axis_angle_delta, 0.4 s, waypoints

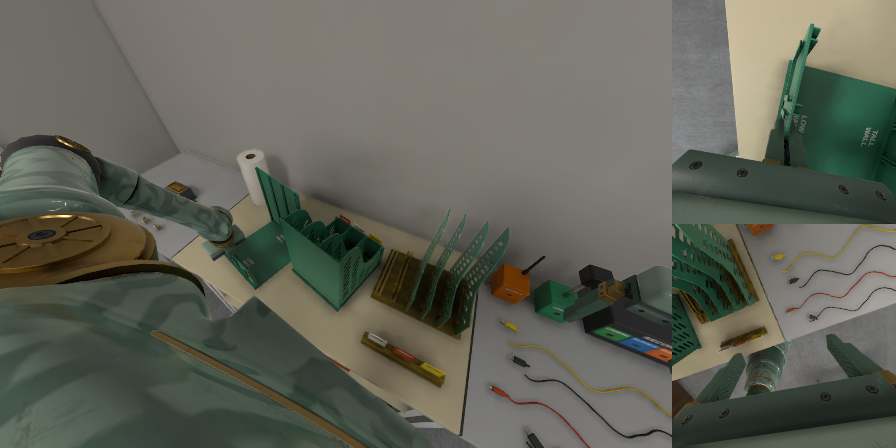R 407 -234 386, 0 0 -100, 0 -100 0, 110. L 229 594 95, 3 26 -97, 99 -12 0, 3. Base. Head 36 48. Camera 88 47 736, 54 39 -74, 59 -81 0

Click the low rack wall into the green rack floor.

right position: 0.0 -0.1 0.0
left position: 0.1 0.0 -1.3; rotation: -0.59 0.80 0.00 0.5; gripper: 0.0
base: 0.0 0.0 0.0
head: -0.3 0.1
